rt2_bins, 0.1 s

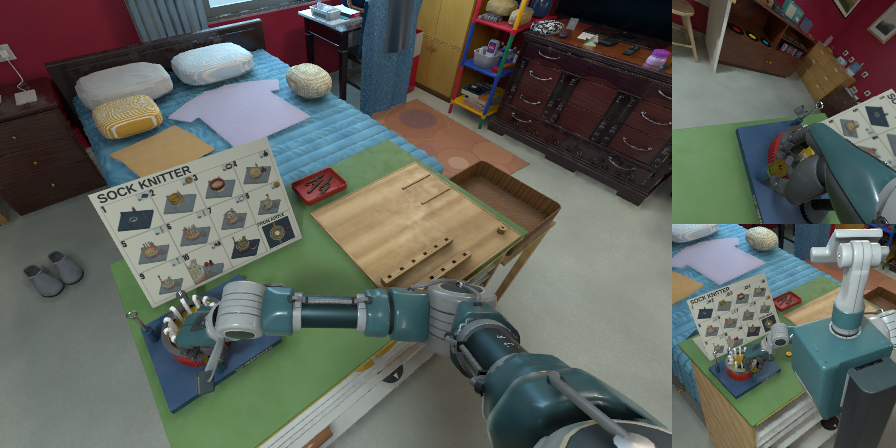R 448 115 101, 1 0 -100, 54 84 1, 20, tips 17 28 125, 24 65 125, 6 62 125, -10 43 56, -22 42 51. Base. Head -20 47. Camera 127 -29 746, 64 -23 -73, -34 -94 0

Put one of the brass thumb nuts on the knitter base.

0 128 128 128 127 128 163 193 128 126 128 128 129 128 128 129 128 128 128 128 128 128 128 128 128 128 128 128
